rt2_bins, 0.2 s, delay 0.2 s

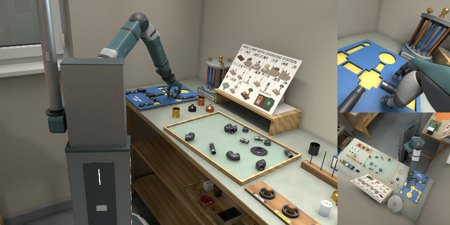R 528 -392 31, 29 13 -95, 41 -91 0, 33, tips 15 14 124, 15 79 125, 6 43 74. Base. Camera -1307 -174 743, 91 -10 -41, -9 -100 3

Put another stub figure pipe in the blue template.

0 123 125 149 128 128 128 169 128 128 128 128 128 128 128 128 128 128 128 128
